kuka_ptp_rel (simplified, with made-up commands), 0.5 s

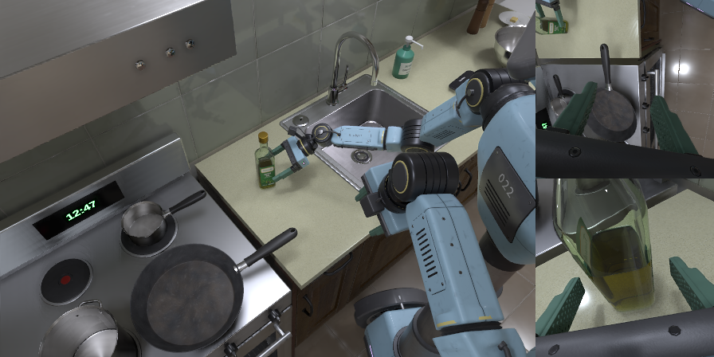R joints 4 26 17 66 -99 37 -69, 501 -494 76, 87 15 -48, 17 -99 0, 94. L joints 101 28 -76 116 -81 82 -76, 361 2 484, 13 -35 -93, -21 91 -37, 60. Torso joints 553. Camera 571 405 1111, -4 -64 -77, -99 11 -4

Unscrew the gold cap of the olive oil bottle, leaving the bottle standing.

R: PTP_REL {A1 6.30, A2 -0.68, A3 -1.87, A4 -7.97, A5 1.35, A6 -0.60, A7 -4.65}
L: PTP_REL {A1 -0.02, A2 -0.04, A3 -0.03, A4 -0.12, A5 -0.01, A6 0.00, A7 -0.08}
